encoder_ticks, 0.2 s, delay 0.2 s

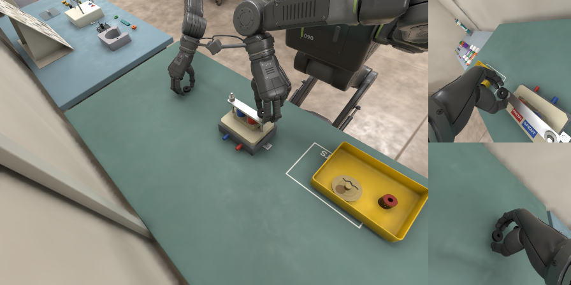R joints 119 77 -114 126 -121 60 -121, 471 -315 15, 0 0 -100, 100 0 0, 37, tips 15 21 125, 24 73 125, 7 72 125, -10 40 66, -22 39 59. L joints 137 8 -112 97 -76 102 -38, 470 57 148, 0 0 -100, -42 -91 0, 34, tips 15 -22 124, 23 -71 126, 6 -71 125, -10 -41 61, -22 -40 55. Torso joints 176. Base. Camera 795 287 606, -31 -47 -83, -71 69 -13
3399,2923,751,3481,667,2733,669,37,15,21,125,24,73,125,7,72,125,-10,40,66,-22,39,59,3612,2140,774,3151,1180,3214,1614,34,15,-22,124,23,-71,126,6,-71,125,-10,-41,61,-22,-40,55,176,0,0,2048

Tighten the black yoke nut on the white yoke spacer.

3397,2922,750,3480,665,2732,670,37,15,20,125,24,73,125,7,72,125,-10,40,66,-21,40,59,3563,2053,705,2894,1447,3343,1987,34,15,-22,124,24,-71,126,6,-71,125,-10,-40,66,-22,-39,58,177,0,0,2048
